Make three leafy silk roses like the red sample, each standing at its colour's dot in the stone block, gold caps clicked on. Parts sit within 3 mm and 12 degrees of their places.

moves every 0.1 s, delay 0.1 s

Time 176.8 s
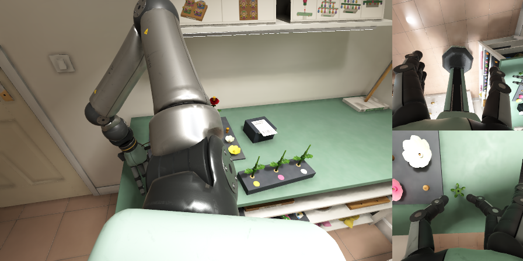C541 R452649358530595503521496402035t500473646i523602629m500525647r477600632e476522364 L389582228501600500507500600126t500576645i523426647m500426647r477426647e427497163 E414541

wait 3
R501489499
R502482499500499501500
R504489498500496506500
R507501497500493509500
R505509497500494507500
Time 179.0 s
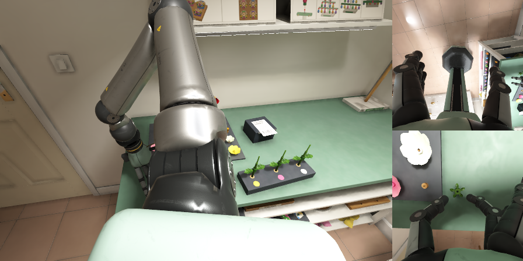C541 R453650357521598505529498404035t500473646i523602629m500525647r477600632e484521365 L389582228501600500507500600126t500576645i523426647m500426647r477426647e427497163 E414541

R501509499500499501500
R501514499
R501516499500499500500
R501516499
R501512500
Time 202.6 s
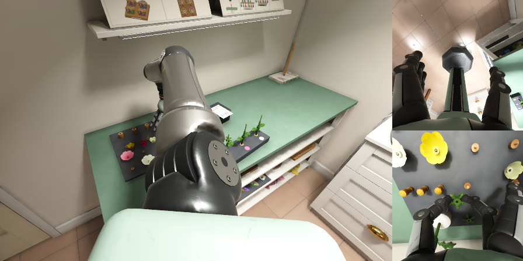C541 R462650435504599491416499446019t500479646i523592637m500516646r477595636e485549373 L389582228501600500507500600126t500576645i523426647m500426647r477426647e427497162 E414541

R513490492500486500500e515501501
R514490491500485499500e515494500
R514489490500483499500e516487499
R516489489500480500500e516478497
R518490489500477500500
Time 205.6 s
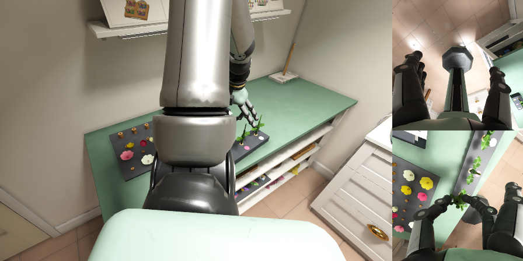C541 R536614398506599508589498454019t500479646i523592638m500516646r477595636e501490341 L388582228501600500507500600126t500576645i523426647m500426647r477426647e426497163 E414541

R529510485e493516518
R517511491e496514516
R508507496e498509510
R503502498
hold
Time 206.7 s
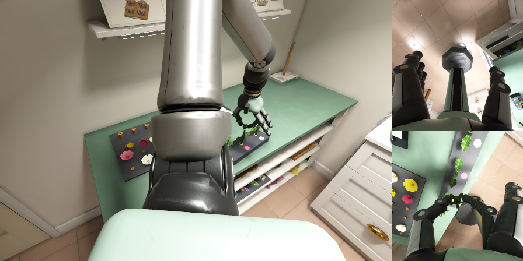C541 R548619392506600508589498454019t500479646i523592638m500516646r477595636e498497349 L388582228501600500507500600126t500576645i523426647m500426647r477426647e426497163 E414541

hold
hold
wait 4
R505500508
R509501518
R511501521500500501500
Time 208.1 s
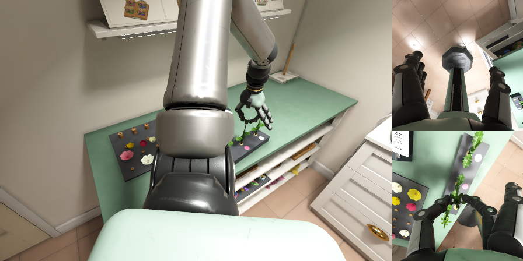C541 R552620402505600508589499454019t500479646i523592638m500516646r477595636e503501352 L388582228501600500507500600126t500576645i523426647m500426647r477426647e426497163 E414541

hold
hold
hold
R501501499
R501502499
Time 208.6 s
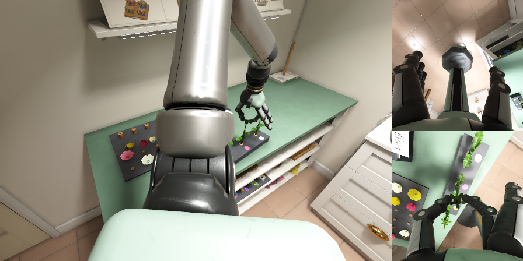C541 R552620402505600508589499454019t500479646i523592638m500516646r477595636e503501353 L388582228501600500507500600126t500576645i523426647m500426647r477426647e426497163 E414541

R501503499
R501504499
R501505499
R501505499
R501505499
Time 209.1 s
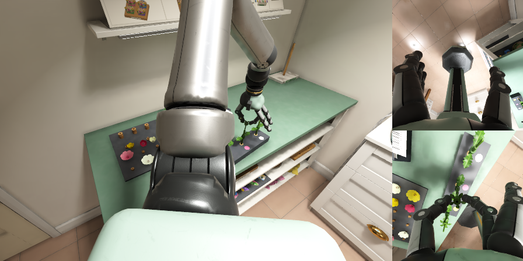C541 R552622402505600508589499454019t500479646i523592638m500516646r477595636e504502354 L388582228501600500507500600126t500576645i523426647m500426647r477426647e426497163 E414541

R501504499
R501504499
R501505499
R501505499
R501504499
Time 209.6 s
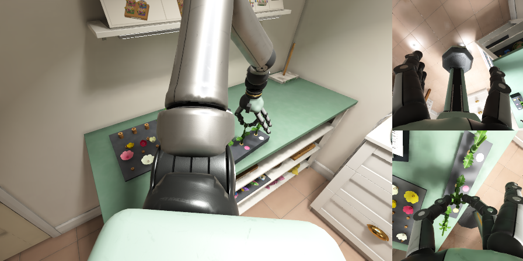C541 R552625402505600508589499454019t500479646i523592638m500516646r477595636e505504355 L388582228501600500507500600126t500576645i523426647m500426647r477426647e426497163 E414541

R501504499
R500505499
R500505499
R501504499
R501504499
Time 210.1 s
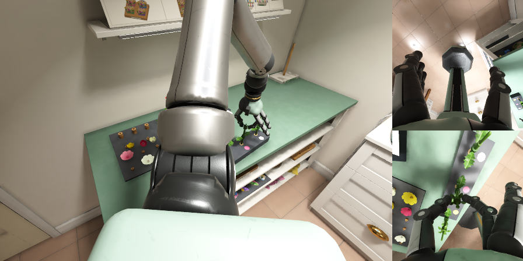C541 R552628402505600508589499454019t500479646i523592638m500516646r477595636e505506356 L388582228501600500507500600126t500576645i523426647m500426647r477426647e426497163 E414541

R501504499
R501503499
hold
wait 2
Rt500502499m500498499r500501500
Rt500499500m500499500
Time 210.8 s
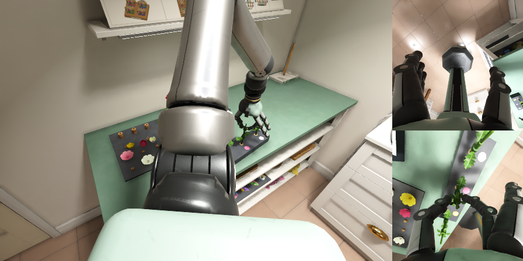C541 R552630402505600508589499454019t500479646i523592638m500516646r477595636e506507357 L388582228501600500507500600126t500576645i523426647m500426647r477426647e426497163 E414541

Rm500501500
Rt500499500r500499501
Rt500499500m500501500r500498502
Rt500498500m500501500r500499501
Rt500494500i500501500m500506500r500501499
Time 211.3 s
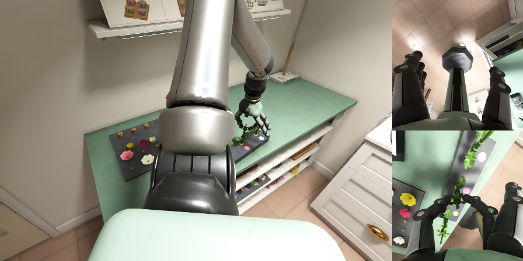C541 R552630402505600508589499454022t500478646i523592638m500517647r477595636e505507357 L388582228501600500507500600126t500576645i523426647m500426647r477426647e426497163 E414541

Ri500506496m500508500r500505496
Rt500497499i500508494m500506500
Rr500507494
Ri500505496
Ri500503497
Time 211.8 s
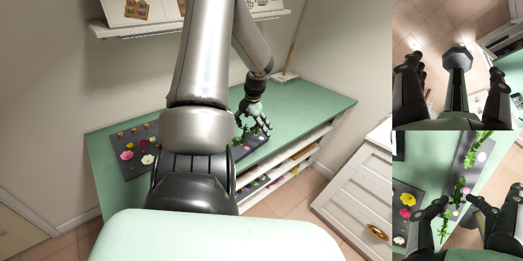C541 R552630402505600508589499454034t500473645i523599633m500524647r477598633e505507357 L388582228501600500507500600126t500576645i523426647m500426647r477426647e426497163 E414541

Ri500503497r500504496
Ri500503497
hold
Rr500502498
hold
R500493499
R500482499r500502498
R495469497500497500500
R485459494500492500500
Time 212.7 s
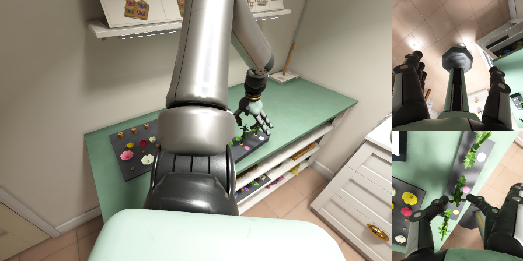C541 R552627402505600508589499454034t500473645i523600632m500525647r477597634e505505355 L388582228501600499507500600126t500576645i523426647m500426647r477426647e426497163 E414541

R470459492500485501500
R457466489500479501500e457484483
R452473488500478500500i500504496e443497490
R454478490499482500500e442505493
R462483491499488501500e452509495
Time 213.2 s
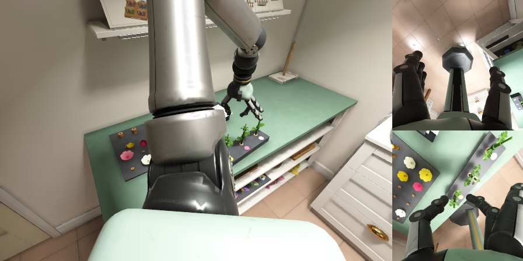C541 R535608398503599510598499482034t500473645i523600632m500525647r477596635e485495346 L388582228501600500507500600126t500576645i523426647m500426647r477426647e426497163 E414541

R476488493500495501500e467509497
R486492495e479508499
R494496497e489507501
Re495505503
hold
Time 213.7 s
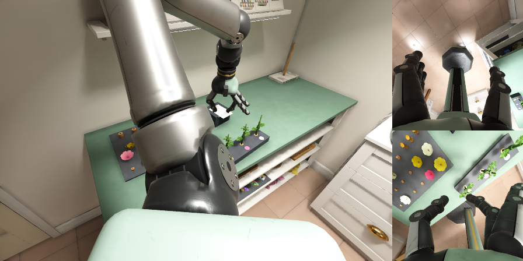C541 R522603395502600510600499492034t500473645i523600632m500525647r477596635e468499344 L389582228501600500507500600126t500576645i523426647m500426647r477426647e427497163 E414541

R501499499
hold
hold
hold
L501500499
R501504499e500506500 L501504499e500506502
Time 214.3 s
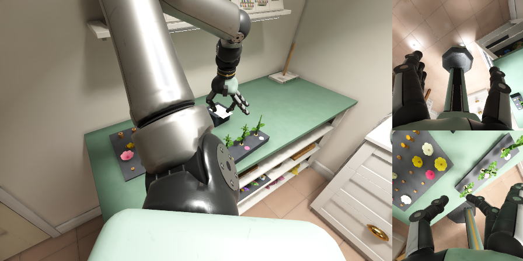C541 R522603395501600509600499492034t500473645i523600632m500525647r477596635e467500345 L389582228501600500507500600126t500576645i523426647m500426647r477426647e427497163 E414541

R501513499e500514500 L501512499e500514502
R501519499e500520500 L501519499e500520502
R501520499e500522500 L501521499e500522502
R501516499e499519500 L501517499e500518502
R501508499e499511500 L501508499e500510501
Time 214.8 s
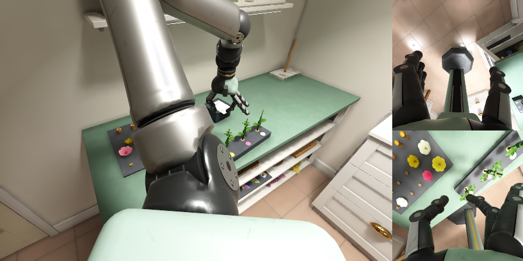C541 R522603395501600509600500492034t500473645i523600632m500525647r477596635e468499345 L389582228501600499507500600126t500576645i523426647m500426647r477426647e427496163 E414541

hold
hold
L501500498
hold
L501500499
B503499507
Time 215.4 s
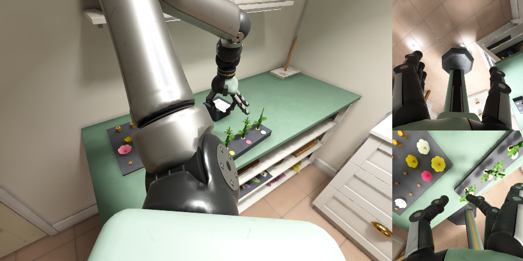C541 R522603395501600509600500492034t500473645i523600632m500525647r477596635e467500345 L388582228501600500507500600126t500576645i523426647m500426647r477426647e427497163 E414541

B509497523
B515495540
B520493553
B522493556
B520494550
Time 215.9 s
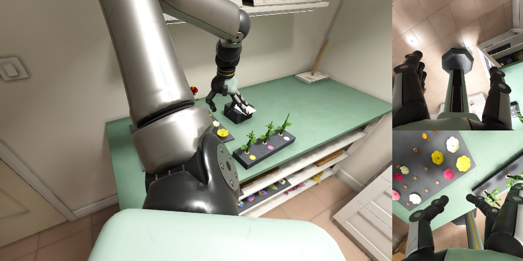C541 R521603395501600509600500492034t500473645i523600632m500525647r477596635e467500345 L388582228501600499507501600126t500576645i523426647m500426647r477426647e426497163 E414541

B515496536
B507498517
hold
hold
hold
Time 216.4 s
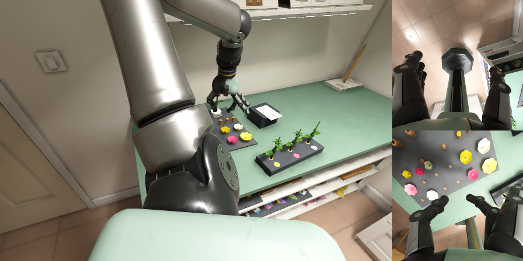C541 R523602395501600509600499492034t500473645i523600632m500525647r477596635e468500345 L389582228501600500507500600126t500576645i523426647m500426647r477426647e427497163 E414541

hold
hold
hold
hold
hold
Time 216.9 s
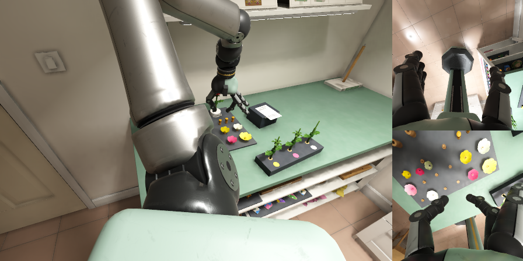C541 R522602395501600509600499492034t500473645i523600632m500525647r477596635e468500345 L389582228501600500507500600126t500576645i523426647m500426647r477426647e427497163 E414541

R497504509501503500500e496508506
R492509521502508500500e493516511
R488517534504515499500e494518513
R486523543506523498500e496515512
R484525548508530497500e495515510
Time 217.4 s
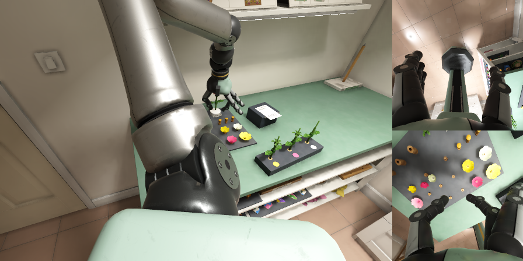C541 R518608407504599513597499476034t500473645i523600632m500525647r477596635e466505349 L389582228501600500507500600126t500576645i523426647m500426647r477426647e427497163 E414541

R483526548509534496500e493518510
R483526548509536495500e496518511
R483525548509535494500
R483525549508534492500 L501500499
R482527550506533492500
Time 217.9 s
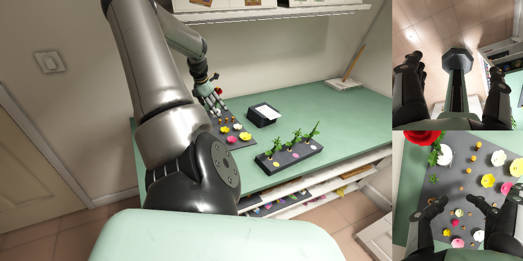C541 R509623433524595518564498423034t500473645i523600632m500525647r477596635e465514355 L389582228501600500507500600126t500576645i523426647m500426647r477426647e427497163 E414541

R483528547504528493500
R487526539503519495500
R493521524503510497500
R497517510502504499500
R499509501
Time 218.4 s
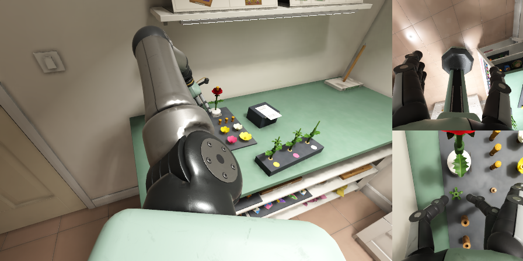C541 R503637452539591511531498405034t500473645i523600632m500525647r477596635e471537367 L389582228501600499507500600126t500576645i523426647m500426647r477426647e427497162 E414541

R501503499
hold
R501499499500500500500
hold
hold
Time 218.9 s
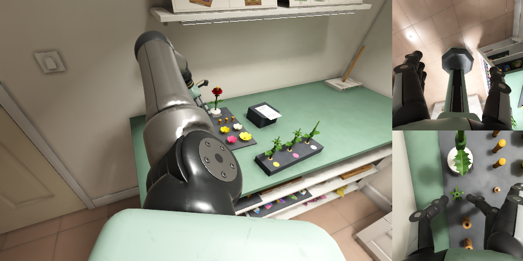C541 R503639453539591511530498405034t500473645i523600632m500525647r477596635e471540368 L389582228501600500507500600126t500576645i523426647m500426647r477426647e427497162 E414541

hold
hold
hold
hold
R500498499
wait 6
R501504499
R501510500
R501516500
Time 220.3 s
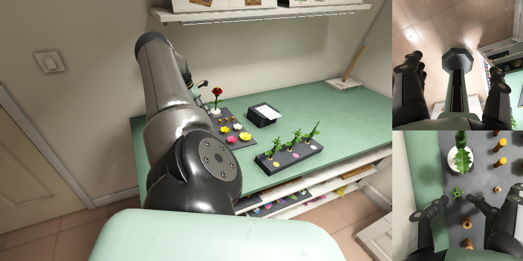C541 R502640453539591511531498405034t500473645i523600632m500525647r477596635e471540369 L389582228501600500507500600126t500576645i523426647m500426647r477426647e427497162 E414541

R502517500e505512503
R501516499e507511504
R500514499e506511503
R501509499e504508501
R501504498
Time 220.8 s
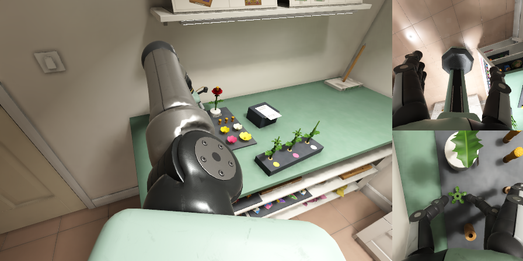C541 R502649453539591511531498405034t500473645i523600632m500525647r477596635e474546370 L389582228501600500507500600126t500576645i523426647m500426647r477426647e427497162 E414541

hold
hold
hold
Rt500503500i500503498m500496500r500507494
Rt500504500m500495500
Rt500504500m500495500
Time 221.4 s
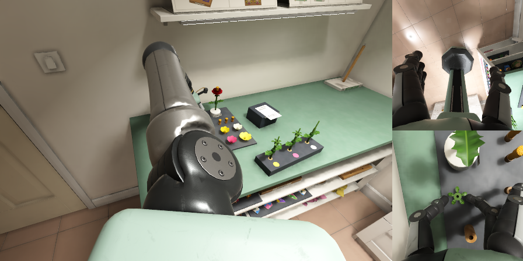C541 R502649453539591511530499405032t500473645i523601631m500523647r477598633e475547371 L389582228501600500507500600126t500576645i523426647m500426647r477426647e427497163 E414541

R501500498t500505500m500495500
Rt500505500m500495500
Rt500505500m500495500
Rt500505500m500495500
Rt500506500m500494500
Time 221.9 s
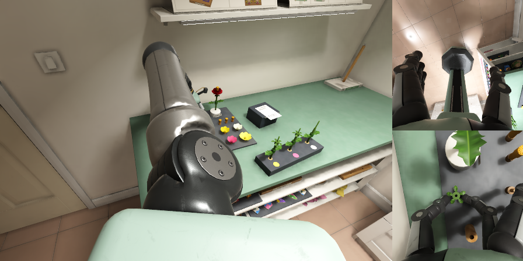C541 R502649454539591512531499405022t500476645i523602629m500516647r477601631e475547371 L389582228501600500507500600126t500576645i523426647m500426647r477426647e427497163 E414541

Rt500506500m500494500
Rt500503499m500497499
Rt500505498i500496503m500495497r500499500
Ri500494505r500498502
R501500497t500507498i500494505m500494498r500497502
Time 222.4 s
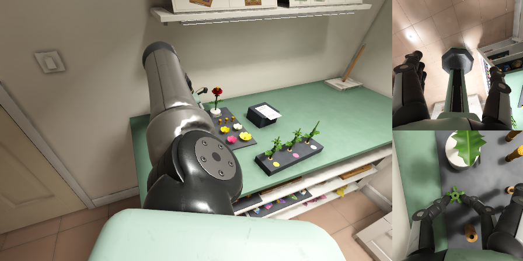C541 R502649454539591512531499405019t500476646i523600631m500513647r477599632e475547371 L389582228501600500507500600126t500576645i523426647m500426647r477426647e427497163 E414541

Ri500495504r500499501
Ri500494504
hold
hold
Rt500503499i500501500m500497499r500499500
Rt500499500i500502499m500499500
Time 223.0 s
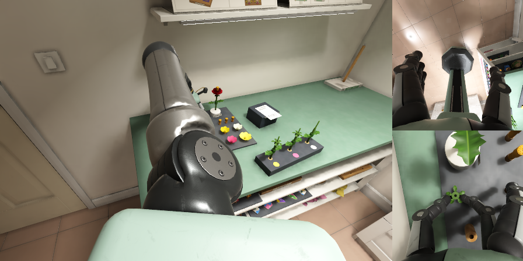C541 R502649454539591511531499405018t500477645i523592637m500513647r477597634e474547371 L389582228501600500507500600126t500576645i523426647m500426647r477426647e427497162 E414541

Rm500501500
Rt500499500r500501500
Rt500499500m500501500
Rt500498500m500501500
Rt500497500m500502499
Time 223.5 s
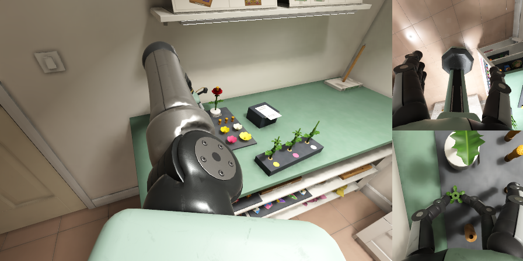C541 R502649453539591511531499405021t500476645i523594636m500515647r477597634e474547371 L389582228501600500507500600126t500576645i523426647m500426647r477426647e427497163 E414541

hold
R501500498501499500500m500501500
R501500498503499501500t500497501
R501500498503500501500t500496501
Rt500497501
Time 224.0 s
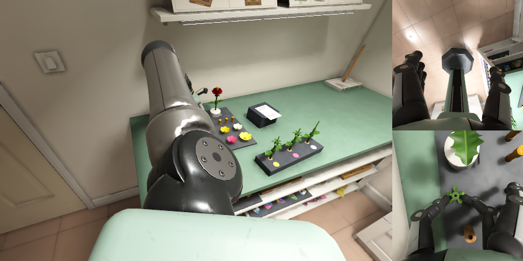C541 R502649453539591513531501405024t500475645i523594636m500516647r477596635e474545370 L389582228501600500507500600126t500576645i523426647m500426647r477426647e427497163 E414541

Rt500499500
Rt500501500
hold
Rt500505499i500509493m500497500r500507494
Rt500507499m500495500
hold
Rt500505500m500495500
